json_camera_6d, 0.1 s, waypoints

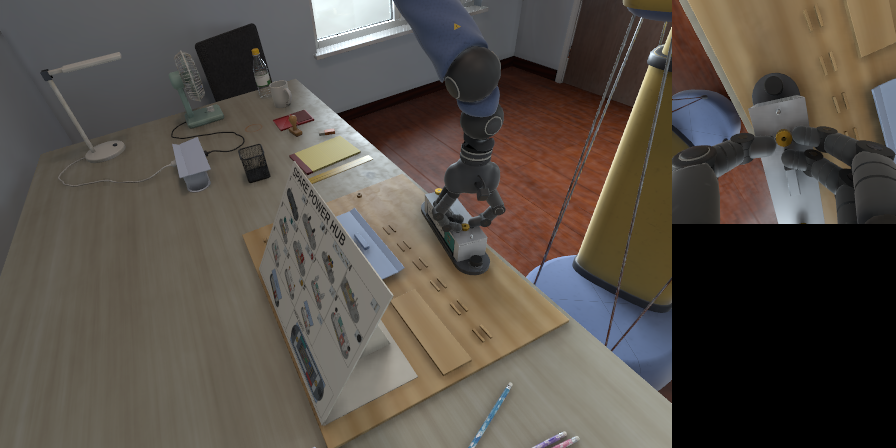R 295 5 902, 8 77 63, -100 3 9, 11, tips 0 -21 158, 15 19 160, -15 8 160. Camera 707, -13 -75 -65
{"arm": {"position": [0.295, 0.005, 0.902], "rotation": [-0.048, 0.636, -0.770, -0.996, 0.030, 0.087], "gripper": 0.011, "thumb": [0.000, -0.021, 0.158], "index": [0.015, 0.019, 0.160], "middle": [-0.015, 0.008, 0.160]}}

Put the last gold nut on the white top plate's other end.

{"arm": {"position": [0.295, 0.005, 0.902], "rotation": [-0.050, 0.637, -0.769, -0.996, 0.029, 0.089], "gripper": 0.007, "thumb": [0.000, -0.016, 0.157], "index": [0.015, 0.016, 0.159], "middle": [-0.015, 0.008, 0.158]}}
